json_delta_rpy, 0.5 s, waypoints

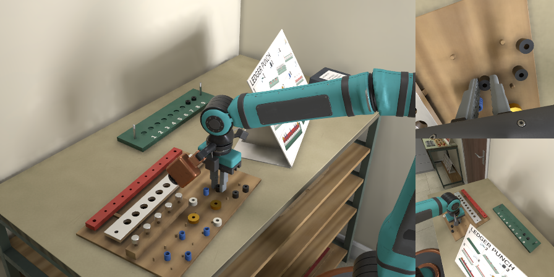R 497 165 27, 0 0 -100, -100 -7 0, 17. Base. Camera -143 1001 878, 53 -65 -55, -78 -63 0

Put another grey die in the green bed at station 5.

{"arm": {"position": {"x": 45.9, "y": -24.7, "z": 57.3}, "grip": 0.00}, "base": {"forward": 0.0, "left": -0.1, "turn_left": 0.0}}
